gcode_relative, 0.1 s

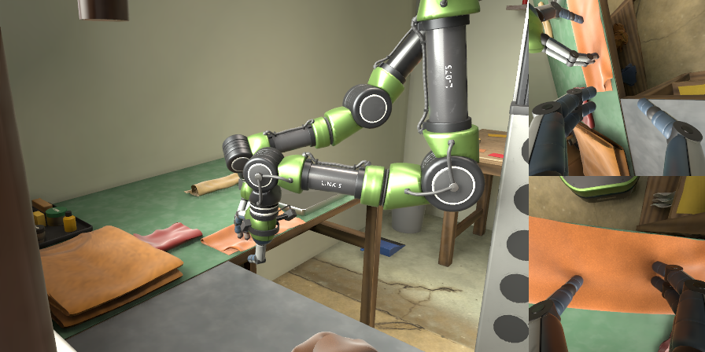R 524 40 17, 0 0 -100, 3 100 0, 96, tips 0 -57 146, 12 56 146, -12 56 147. L 438 220 63, 56 -43 -71, -56 43 -71, 57, tips 0 38 145, 12 -36 147, -12 -37 146. Base. Camera -74 1053 534, 47 -83 -30, -87 -48 -1

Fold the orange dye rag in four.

T1 G91 G1 X-0.5 Y0.6 Z0.3 A0.2 B0.0 C0.5 S96.1
T1 M100 (index) 0.0 -0.1 1.1
T2 G91 G1 X0.0 Y0.0 Z0.0 A0.0 B0.0 C0.0 S57.6
